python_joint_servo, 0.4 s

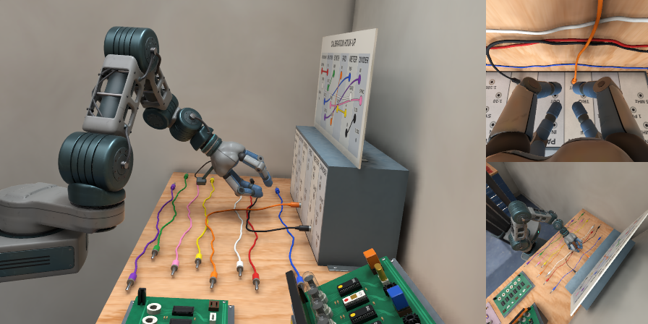R joints 40 -92 25 119 52 10 7, 630 29 96, 75 -31 -59, 65 50 57, 34, tips 0 -26 158, 27 0 158, 0 27 157, -27 0 157. Torso joints 551. Base. Camera 87 -1054 447, 40 89 -23, 92 -39 6
arm.servo_j([0.700, -1.600, 0.432, 2.075, 0.912, 0.170, 0.117])
arm.gripper.move(0.034)
arm.move_thumb(0.000, -0.026, 0.158)
arm.move_index(0.027, 0.000, 0.158)
arm.move_middle(0.000, 0.027, 0.157)
arm.move_ring(-0.027, 0.000, 0.157)
torso.move(0.551)
base.move(0.000, 0.000, 0.000)

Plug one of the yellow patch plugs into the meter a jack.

arm.servo_j([0.651, -1.749, 0.348, 2.115, 1.127, 0.589, 0.336])
arm.move_index(0.027, 0.000, 0.157)
arm.move_ring(-0.026, 0.000, 0.157)
